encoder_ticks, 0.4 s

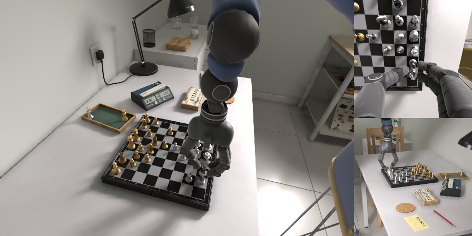R joints 119 21 -120 137 -58 6 17, 488 -47 67, -1 -1 -100, -100 -7 1, 20, tips 0 -22 176, 15 20 179, -15 20 178. Torso joints 537. Camera 442 338 532, 26 -74 -62, -93 -36 4
3405,2285,682,3609,1386,2118,2240,20,0,-22,176,15,20,179,-15,20,178,537

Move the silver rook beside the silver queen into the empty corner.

3398,2279,671,3608,1393,2102,2240,20,0,-22,176,15,20,179,-15,20,178,536
